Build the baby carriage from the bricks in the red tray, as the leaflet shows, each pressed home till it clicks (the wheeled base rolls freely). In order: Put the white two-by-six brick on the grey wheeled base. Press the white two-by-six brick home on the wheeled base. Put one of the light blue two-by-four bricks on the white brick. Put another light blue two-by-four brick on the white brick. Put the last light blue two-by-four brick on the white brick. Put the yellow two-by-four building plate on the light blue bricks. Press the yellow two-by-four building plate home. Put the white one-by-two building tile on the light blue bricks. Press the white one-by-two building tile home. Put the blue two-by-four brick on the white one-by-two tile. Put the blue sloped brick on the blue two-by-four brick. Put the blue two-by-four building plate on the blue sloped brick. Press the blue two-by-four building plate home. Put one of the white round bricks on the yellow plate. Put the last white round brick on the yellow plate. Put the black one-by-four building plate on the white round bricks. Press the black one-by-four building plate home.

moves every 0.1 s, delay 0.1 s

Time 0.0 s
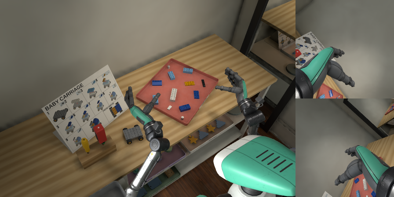C551 R583709450416490553554489584096t515488623i521606624m504606625r487607622l472604602e638796416 L494695417522485596597507479096t515512623i521394624m504394625r487393622l472396602e476766318

hold
R501497499e496500498 L501497499
R501492498e488499492 L501492498e505503509
R501486498e485495485 L501486497e510503513
R501482498501500500500e486490481 L501481498501500500500e513498511
R502477498e487485480 L501477498e513492510
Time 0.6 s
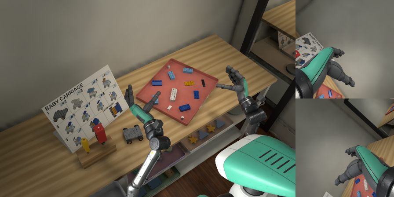C551 R583704450416490553554489584096t515488623i521606624m504606625r487607622l472604602e633795414 L495690417522485596597507479096t515512623i521394624m504394625r487393622l472396602e478766321

R501474499e485481481 L501474498e515489512
R500474499e487478482 L501474499e515486510
R500476499e491479483 L500476500e513485506
R500479500e494481483 L500479500e512485503
R501479500e496481484 L500479500e512485502
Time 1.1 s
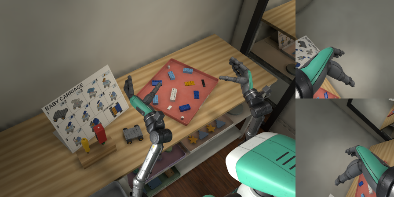C551 R583691449416490552553488584096t515488623i521606624m504606625r487607622l472604602e626784404 L495676416522484596597507479096t515512623i521394624m504394625r487393622l472396602e485760326

R500479500500500501500e496480485 L500479501e512484502
R500480500e497481485 L500480500e511484501
R500480501e496480486 L500481500e511484501
R500481500e497480486 L500481500e511484501
R500481500e496480487 L500481501e511484502
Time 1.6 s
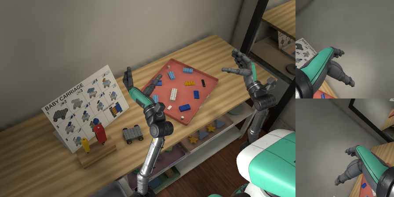C551 R583680449416489552553489584096t515488623i521606624m504606625r487607622l472604602e624773396 L495665416522484596597507479096t515512623i521394624m504394625r487393622l472396602e491751327

R500481500e496480488 L500481501e511484502
R500481501e495479488 L500481501e511484503
R500480501e494478488 L500480500e511483503
R500480500e494478488 L499480500e511483503
R500481500e495479488 L499481500e511484503
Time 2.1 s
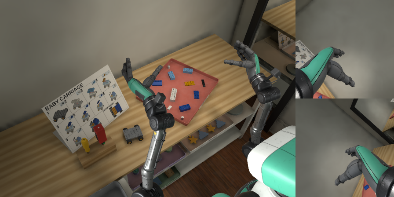C551 R583669450416489552553489584096t515488623i521606624m504606625r487607622l472604602e622762390 L495655416522484596597507479096t515512623i521394624m504394625r487393622l472396602e497742328

R500481501e495479489 L500482501499500500500e512484504
R500482501499501499500e494479488 L500482501e512484504
R499482501e493478487 L500482501e513484504
R499481501e492478486 L500482501e515485505
R499484501e492480484 L499484501e516486505
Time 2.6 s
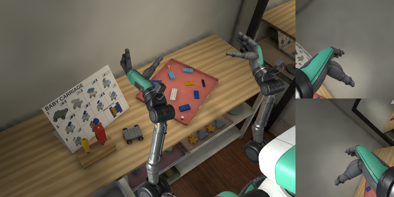C551 R583659450416490553554489583096t515488623i521606624m504606625r487607622l472604602e618751383 L495645417522485596597507478096t515512623i521394624m504394625r487393622l472396602e503733330

R500489501e493484482 L499489501e516490504
R500495501e491490485 L500495501e515496506
Re492496492 L500499501e510501507
hold
hold
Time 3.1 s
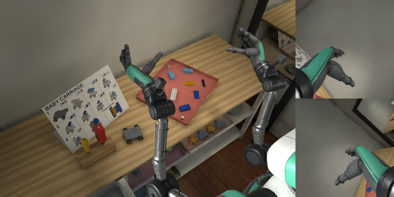C551 R583656450416490553554489583096t515488623i521606624m504606625r487607622l472604602e614744375 L494641417522485596597507479096t515512623i521394624m504394625r487393622l472396602e511730333

L500498500
hold
B501500501
B504500503
B509499506
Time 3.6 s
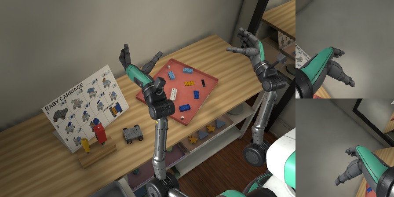C551 R582655450416490553554489584096t515488623i521606624m504606625r487607622l472604602e614744376 L494641417522485596597507479096t515512623i521394624m504394625r487393622l472396602e511730333

B515499509
B520499513
B525499516
B529498518
B532498520
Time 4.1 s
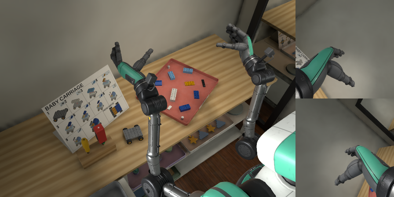C551 R572655458413490549550489586096t515488623i521606624m504606625r487607622l472604602e607744384 L485641421518485597598507483096t515512623i521394624m504394625r487393622l472396602e506730337

R500500501 B535499523
B537499525
B539498526
B541498526
B541498526
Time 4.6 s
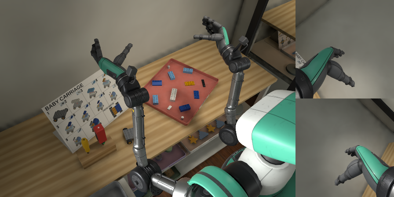C551 R549655472409490541542489590096t515488623i521606624m504606625r487607622l472604602e592744401 L466641427509485598599507492096t515512623i521394624m504394625r487393622l472396602e496730346

B540498526
B539498525
B537499523
B534499522
B531498520
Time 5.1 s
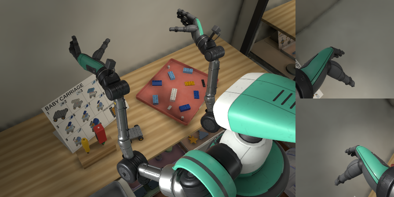C551 R525655485406490533534489594096t515488623i521606624m504606625r487607622l472604602e574744418 L446641433500485599600507501096t515512623i521394624m504394625r487393622l472396602e483729354

B527498517
B522499515
B517499512
B513499508
B508500504
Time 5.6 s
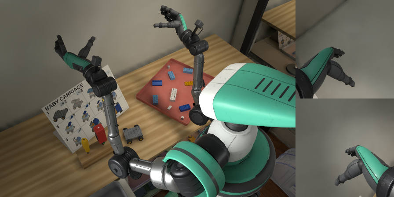C551 R509655491404490527528489595096t515488623i521606624m504606625r487607622l472604602e561744428 L434641435494485599599507507096t515512623i521394624m504394625r487393622l472396602e475729358

hold
hold
hold
hold
hold
